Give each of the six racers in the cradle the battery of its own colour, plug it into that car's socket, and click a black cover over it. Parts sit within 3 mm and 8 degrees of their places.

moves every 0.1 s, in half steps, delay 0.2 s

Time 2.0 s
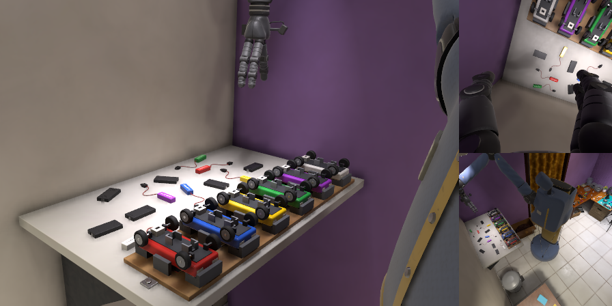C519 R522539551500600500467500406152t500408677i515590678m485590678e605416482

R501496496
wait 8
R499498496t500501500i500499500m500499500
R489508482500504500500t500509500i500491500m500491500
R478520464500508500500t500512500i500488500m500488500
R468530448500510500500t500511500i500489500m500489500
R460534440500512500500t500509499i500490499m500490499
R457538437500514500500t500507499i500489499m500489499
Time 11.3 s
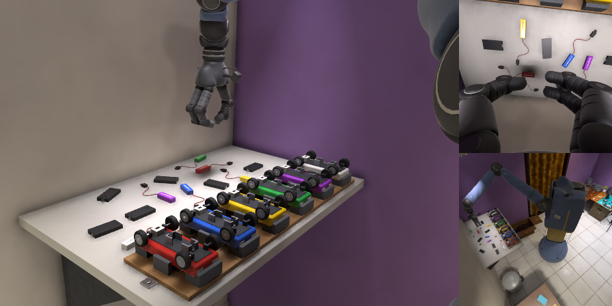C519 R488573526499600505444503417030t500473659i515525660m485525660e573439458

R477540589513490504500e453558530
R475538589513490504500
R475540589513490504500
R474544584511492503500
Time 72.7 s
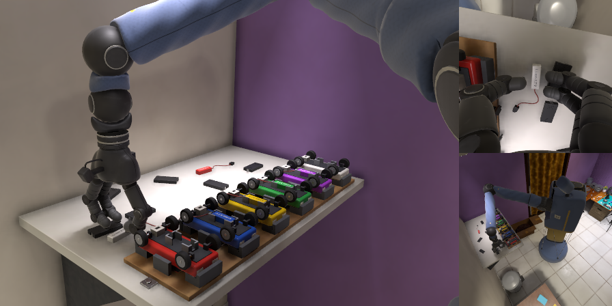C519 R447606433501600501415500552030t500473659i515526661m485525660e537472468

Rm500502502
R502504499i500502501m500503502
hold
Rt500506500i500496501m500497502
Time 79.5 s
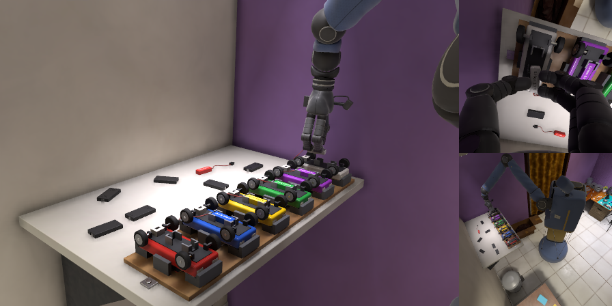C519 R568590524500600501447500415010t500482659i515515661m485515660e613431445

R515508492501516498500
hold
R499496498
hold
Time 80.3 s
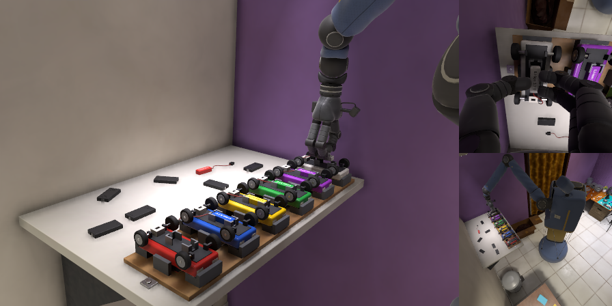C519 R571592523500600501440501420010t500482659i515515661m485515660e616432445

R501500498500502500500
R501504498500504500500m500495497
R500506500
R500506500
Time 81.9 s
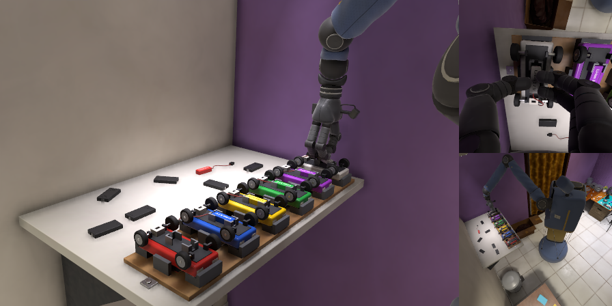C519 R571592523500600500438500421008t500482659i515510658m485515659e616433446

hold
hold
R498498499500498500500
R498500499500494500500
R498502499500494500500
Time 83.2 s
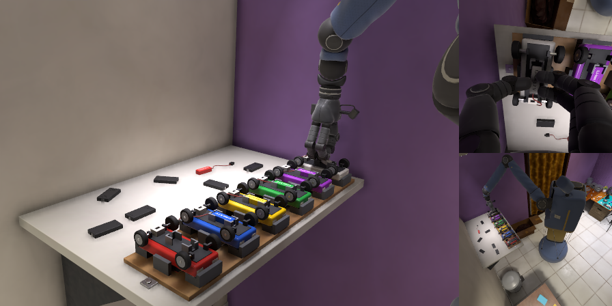C519 R571594523500600499441499419008t500482659i515510658m485515659e615434447

hold
hold
R500492500
R500488500502500501500
R498488499
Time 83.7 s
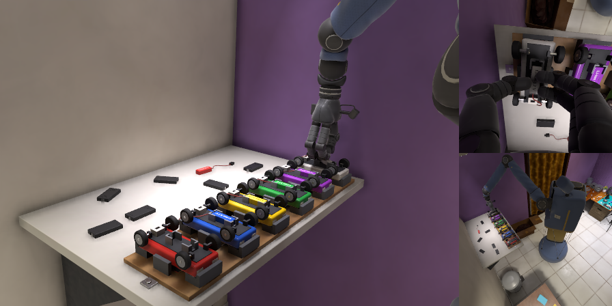C519 R571593523500600499441499419008t500482659i515510658m485515659e615434447

hold
hold
R501498498
hold
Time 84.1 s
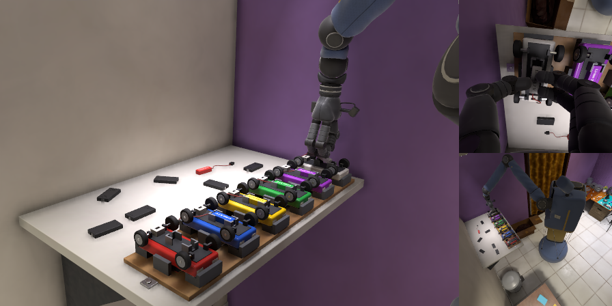C519 R571592523499600500441500419008t500482659i515510658m485515659e616433446

hold
R501498498500498500500
R501500496500492500500
R503502497500490500500
R501504498
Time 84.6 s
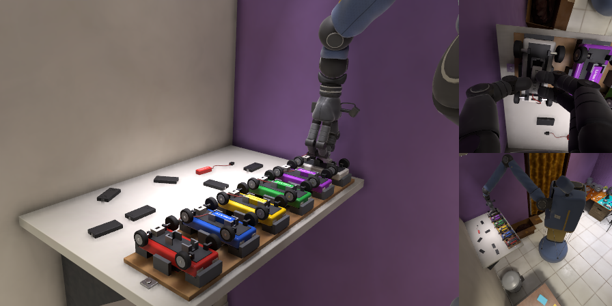C519 R571592523499600500443500418008t500482659i515510658m485515659e615433446

R501506498
R501506498
R501504498
R499496498
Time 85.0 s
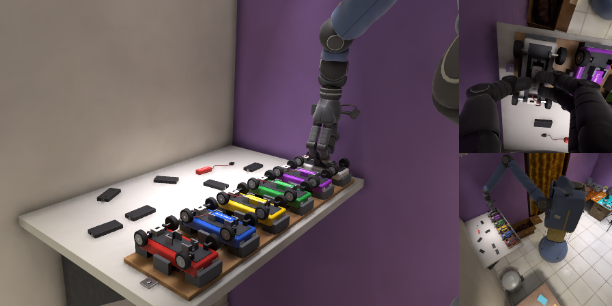C519 R571594523499600500445500416008t500482659i515510658m485515659e615434446

hold
R501498498
hold
hold
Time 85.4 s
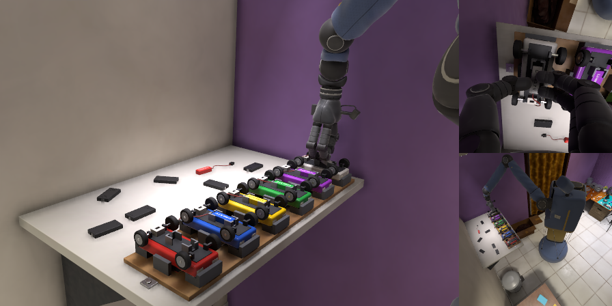C519 R571594523499600500445500416008t500482659i515510658m485515659e615433446

hold
R501490498501500498500
R501484498
hold
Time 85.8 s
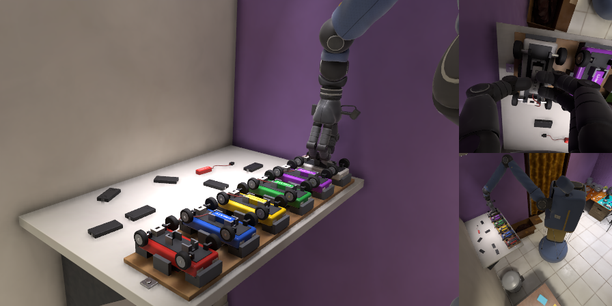C519 R571593523500600500445500416008t500482659i515510658m485515659e615433446

hold
hold
R498496499499500498500
R499496498496502493500
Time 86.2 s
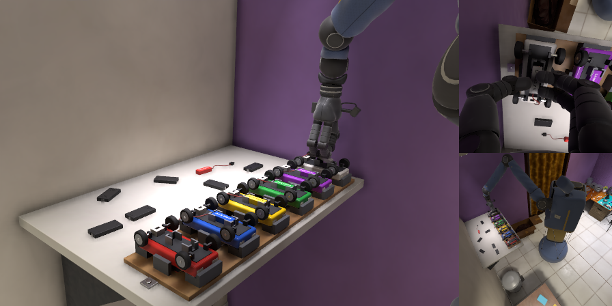C519 R571592523500600500445500416008t500482659i515510658m485515659e615432446

R502498494491504489500
R504498495490504486500
R503498497490504486500
R501502496
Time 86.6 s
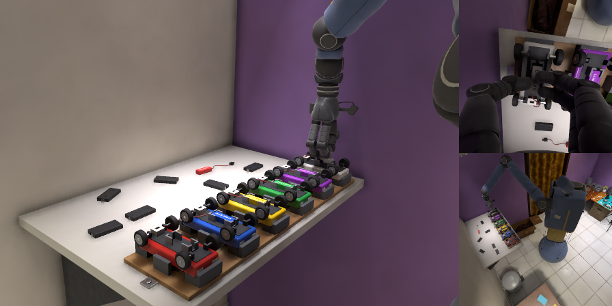C519 R572592523508599494443500418008t500482659i515510658m485515659e608433448

R501504498497502495500
R503504497
R501504496
R501504498
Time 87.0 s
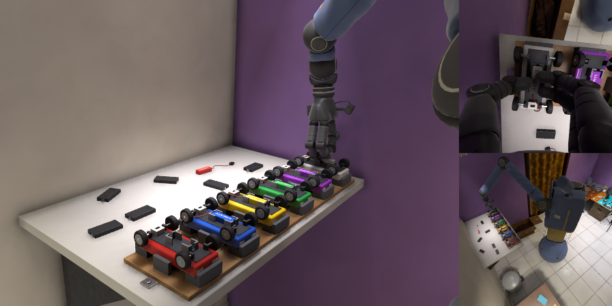C519 R572594522511599491442500418008t500482659i515510658m485515659e603434451

R500506500
hold
R501496498
hold
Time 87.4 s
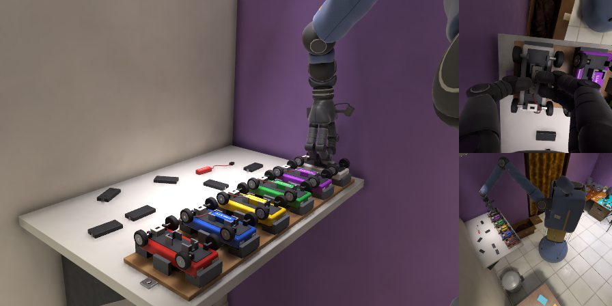C519 R572594522511599492443500418008t500482659i515510658m485516659e603434451

hold
hold
hold
hold
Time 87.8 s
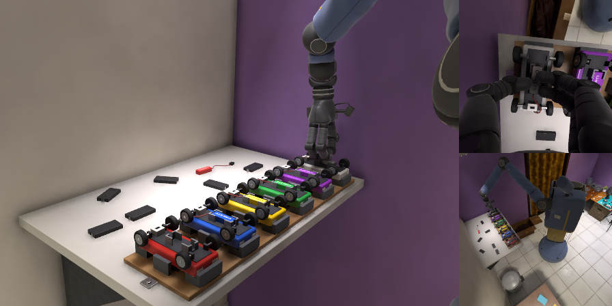C519 R572594522511599491442500418008t500483659i515510658m485516659e603434451

Rt500504499i500499500m500495498
R501498498t500502499m500498499
Rt500499500i500501500m500501500
Rt500498500i500503500m500502500
Rt500496500i500504500m500504500
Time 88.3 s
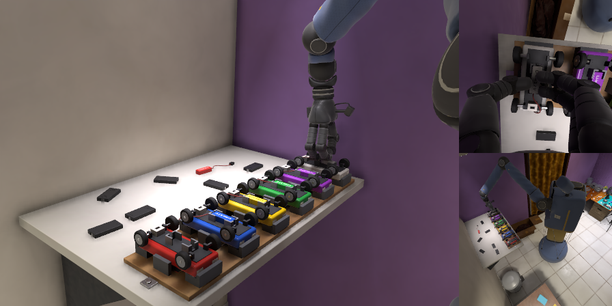C519 R572594522511599492442500418007t500483659i515509658m485516659e603434451

Rt500495500i500505500m500505500
Rt500492500i500513501m500511501
Rm500512501
hold
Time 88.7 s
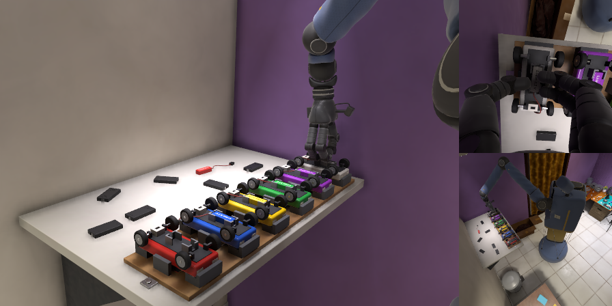C519 R572594522511599491442500418016t500478659i515514658m485519659e603434451

Ri500504501m500501501
hold
hold
Rm500498500
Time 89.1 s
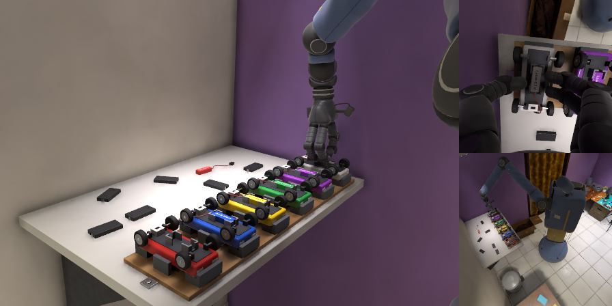C519 R572595522511599491442500418031t500473659i515524660m485528660e603434451

Ri500501500
R501494498
R501490498
R499482498
R485462500502506501500
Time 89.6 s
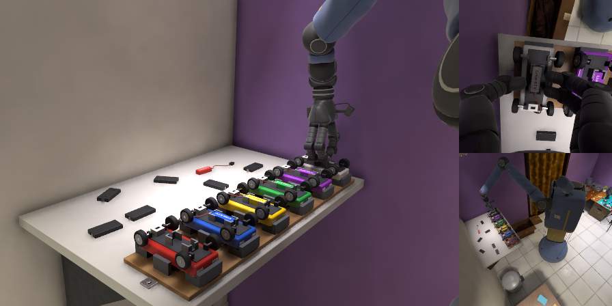C519 R573594522512599491442500418030t500473659i515525660m485526660e603434451

R470442501504516501500
R438452504504532499500
R404482506506550500500
R383506508508560500500
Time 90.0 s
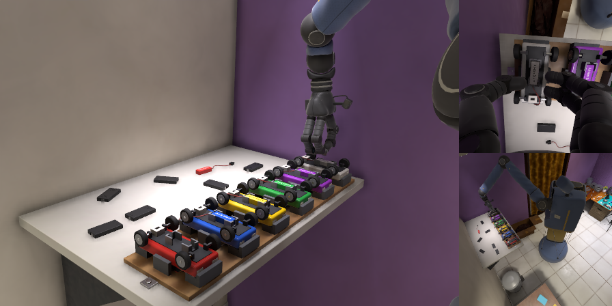C519 R568586523511599493436501423030t500473659i515525660m485526660e603431448

R379510511508562500500
R383506508508560500500
R383506508508560500500
R385506507508560502500
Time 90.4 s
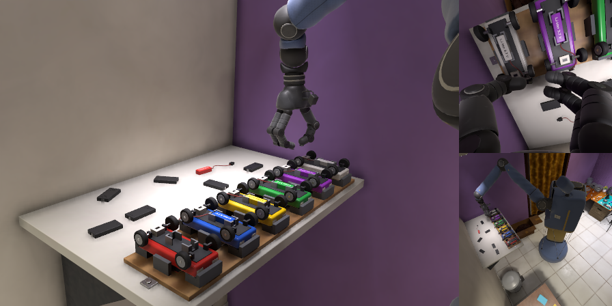C519 R541586526508600494407505463030t500473659i515525660m485526660e599441457

R384508509508560502500
R383506508506562502500
R384506509505562504500
R384508509507562504500
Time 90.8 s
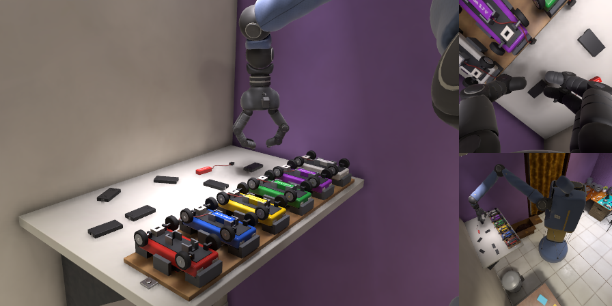C519 R516588528505600496400505507030t500473659i515525660m485526660e590455465

R384508509507560504500
R396518506505558504500
R410532506505556504500
R443542503505546504500
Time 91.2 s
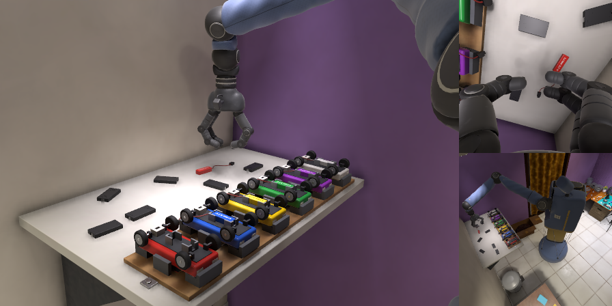C519 R491590530502600498413502550030t500473659i515525660m485526660e578471472

R475540501503528503500
R496522499501514502500
R503506497
hold
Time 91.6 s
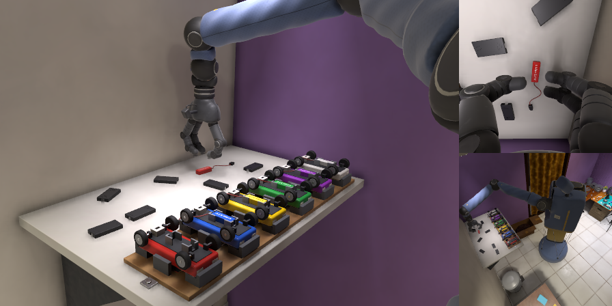C519 R483598531500600500428501569030t500473659i515526660m485526660e573481475

hold
hold
hold
R502496499
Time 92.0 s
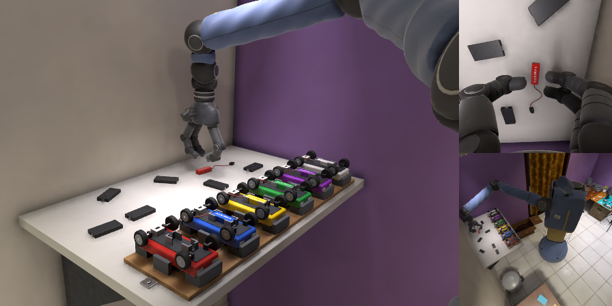C519 R483599531500600500428500570030t500473659i515526660m485526660e573481475

R504494499
hold
R503496497
hold
hold
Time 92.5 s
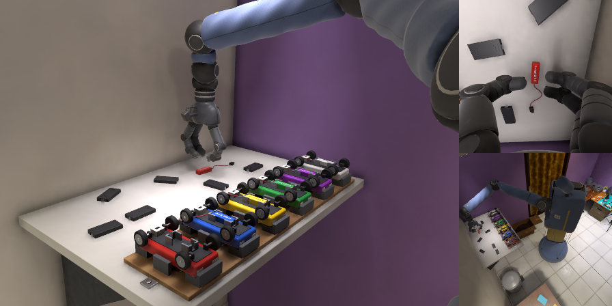C519 R483599531500600500428500570030t500473659i515526660m485526660e574480475

R504518499
R504538499
R505546497
R504536499
R503518497
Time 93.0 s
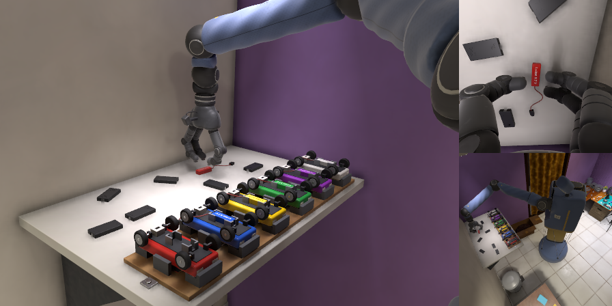C519 R484605531500600500428500570030t500473659i515526660m485526660e573483476

hold
hold
R502496499
Rt500505500i500496500m500495500
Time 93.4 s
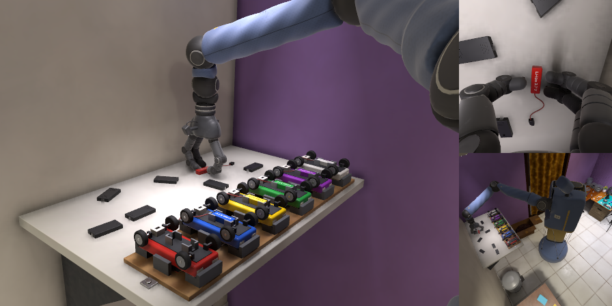C519 R484609531500600500428500570030t500473659i515526660m485526660e573484476

Ri500495500
Ri500495500m500495500
Rt500503500i500495500m500495500
Rt500503500i500495500m500495500
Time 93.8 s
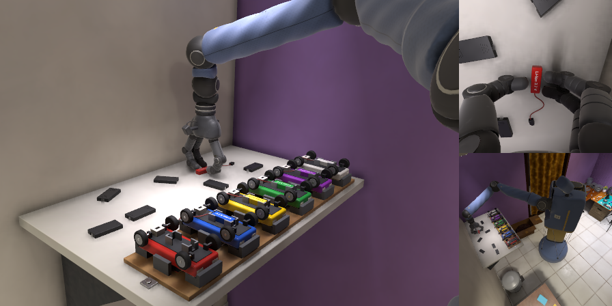C519 R484609531500600500428500570022t500477659i515521660m485521660e573484476

Rt500503499i500495500m500495500
Rt500504499i500495500m500495500
Rt500504500i500495500m500495500
Rt500500499i500500499m500499499
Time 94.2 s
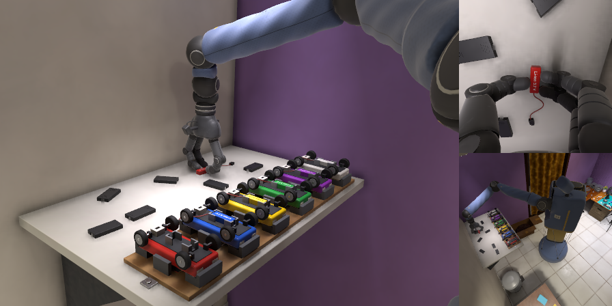C519 R484609531500600500428500570013t500480659i515516660m485516661e573484476

Rt500501498i500499498m500498498
R501494496t500502498i500498498
R502472494500498500500t500504498i500497499m500497499
R503444490500494500500
R505418476502486501500
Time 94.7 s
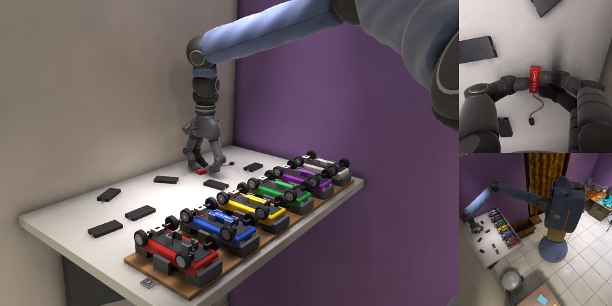C519 R484608531500600500428500570012t500481658i515515659m485515660e573483476

R508400461500476500500t500504499i500497499m500497499
R507394448500468500500i500496499m500496499e513420477
R505400437498462499500t500505498e507406469
R498416418498454499500i500496498e509422471
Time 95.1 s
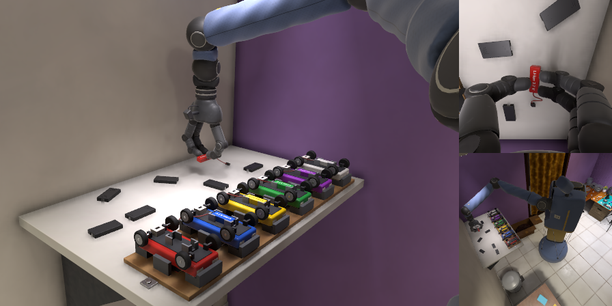C519 R485588524500600501418499557011t500481659i515515660m485515660e578469472

R492440402498450499500t500506497i500495498m500495498e511444476
R486468389498446499500
R481486383498442499500
R480496379496442499500
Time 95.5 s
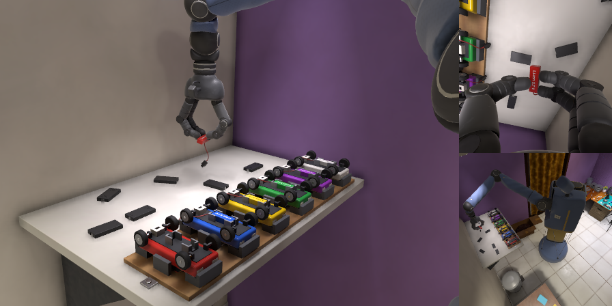C519 R484575504500600501403500524011t500481659i515514660m485514660e582454466

R480500379496442499500
R480500379498444501500
R479500377498442501500
R478498378498442499500
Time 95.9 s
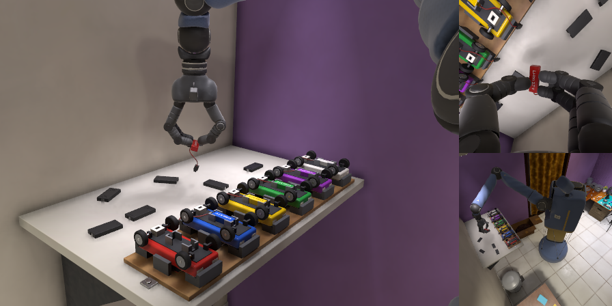C519 R479575479500600501402500481011t500481659i515514660m485514660e582450464

R478500378496444499500
R478502378496444499500e465506504
R480500379498444501500e461506503
R482498382498444501500e459510504
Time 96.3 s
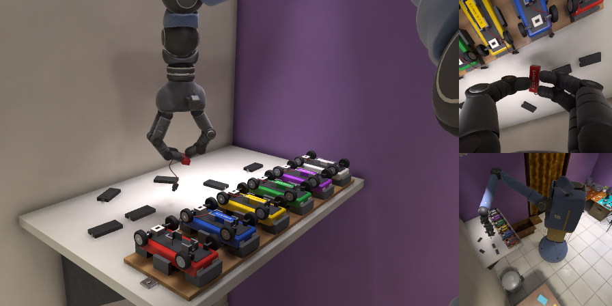C519 R474575454500600501418501443011t500481659i515514660m485514660e576450464

R484498388498448501500e457510504
R488500396496452499500
R490498403496458499500
R493498412498462499500
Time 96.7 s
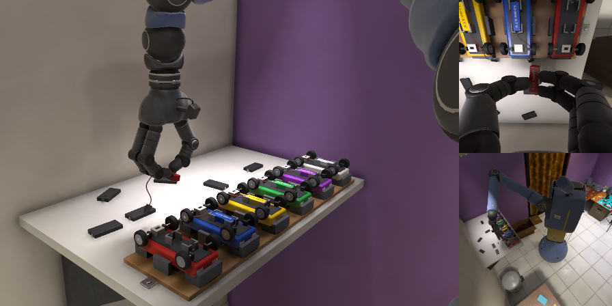C519 R471575431500600501446501416011t500481659i515514660m485514660e566450464

R495498419498464501500
R498498432498472501500
R497498447498478501500
R499498470498488499500
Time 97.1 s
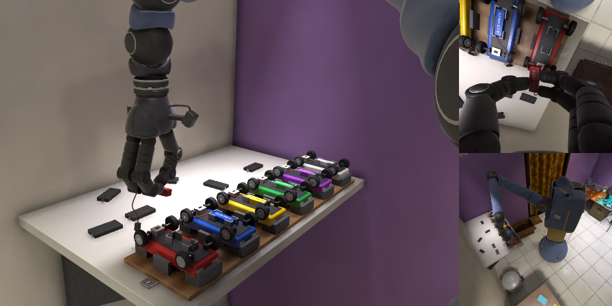C519 R469576414500600501470501405011t500481659i515514660m485514660e557449463

hold
hold
hold
R508512500499502502500
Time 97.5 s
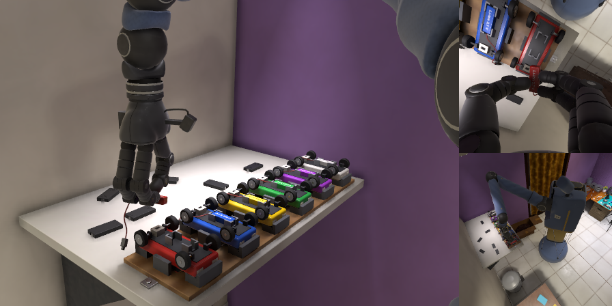C519 R469576410500600500475500403011t500481659i515514660m485514660e555449462

R515530500499504502500
R522538496500510500500m500496499
R528534492500516500500
R533530487500522500500
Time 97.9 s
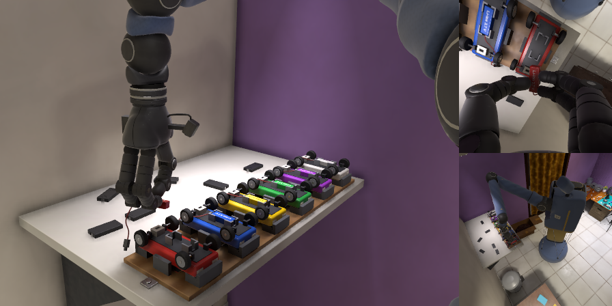C519 R471580411499600500473500404011t500481659i515514660m485514660e555453464

R536526486500526500500e510522509
R534522485502528499500e508514509
R532518485502528501500e512520510
R529516488500526500500e514518508
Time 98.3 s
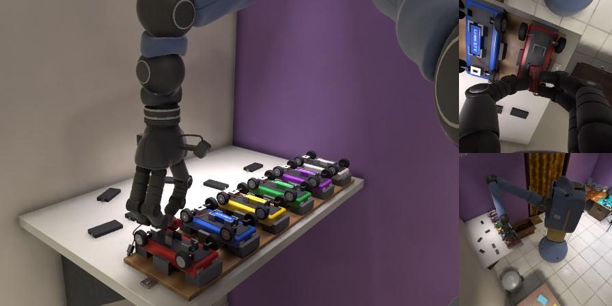C519 R478588408500600500455500411011t500481659i515514660m485514661e557457466

R526510491500522500500e511514505
R514504494501514498500
R506500495
hold
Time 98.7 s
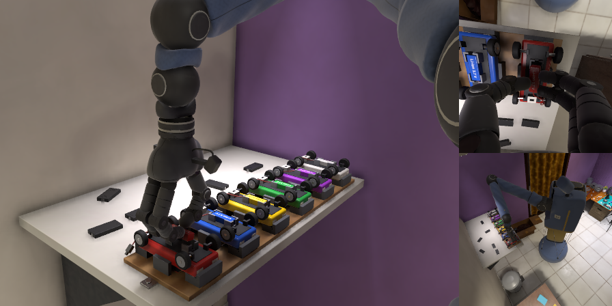C519 R483591407499600500442500419011t500481659i515514660m485514661e559459468

hold
hold
hold
hold
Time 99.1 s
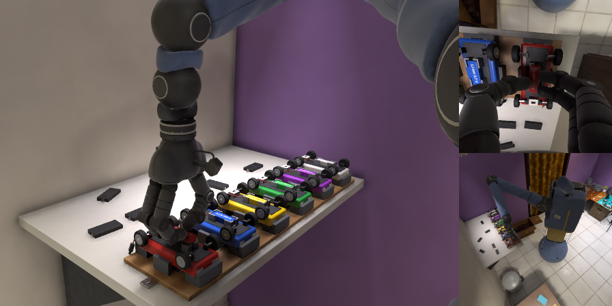C519 R483591406500600500441500419011t500481659i515514660m485514661e558459468

R501498496499498502500
hold
R501502496500498500500
R501504498
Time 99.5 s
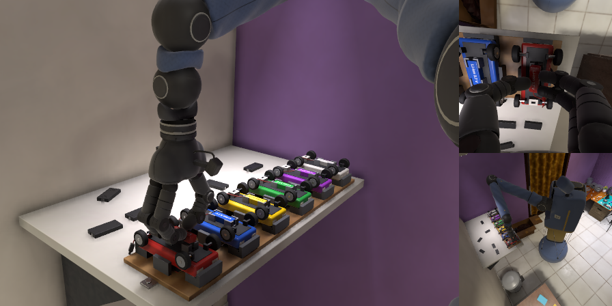C519 R483591406500600500441500419011t500481659i515514660m485514661e559460468

R502506499
R502506499
hold
hold
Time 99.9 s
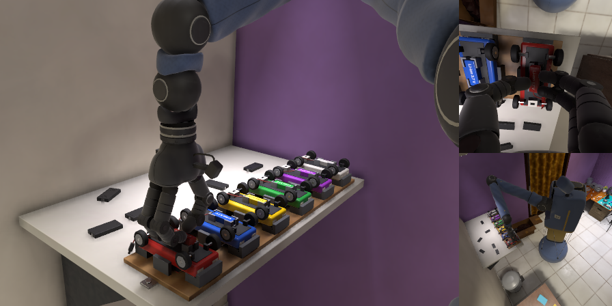C519 R483593406500600500442500419011t500481659i515514660m485514661e558461468

hold
hold
hold
hold
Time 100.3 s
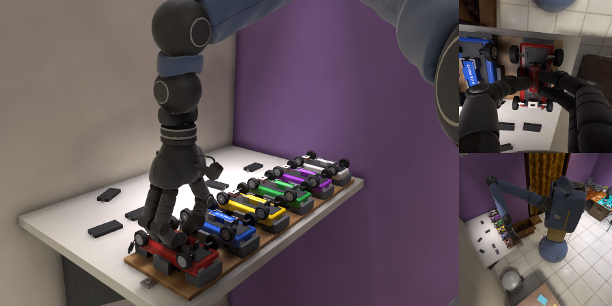C519 R483593406500600500442500419011t500481659i515514660m485514661e558461468

hold
hold
Rt500503498i500497498m500498499
R501496496t500501500i500499500m500499500
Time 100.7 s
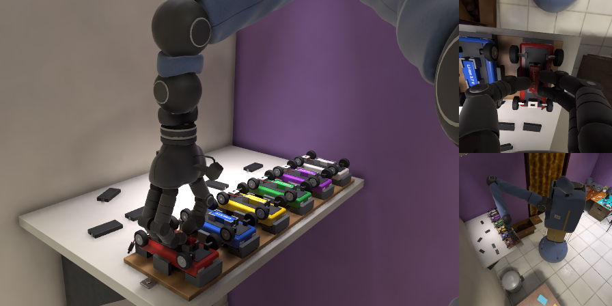C519 R483593406500600500442500419011t500481659i515514660m485514661e558461468

Rt500499500i500501500m500501500
Rt500497500i500503500m500503500
R502496499t500495500i500505500m500505500
Rt500492500i500509500m500510500
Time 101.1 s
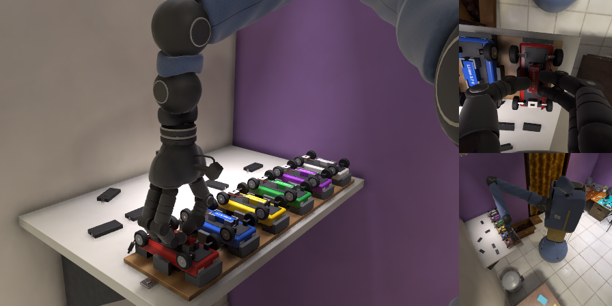C519 R483593406500600500442500419012t500480660i515515660m485515661e558461468

Rt500494499i500509500m500510499
Rm500507499
Rt500499499
hold
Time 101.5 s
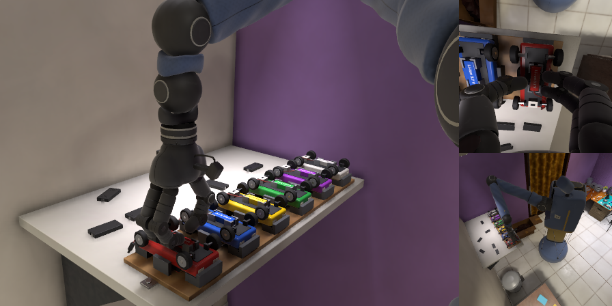C519 R483593406500600500442500419029t500473659i515524660m485525660e558461468

hold
hold
R501494498
R501488498
R496470499
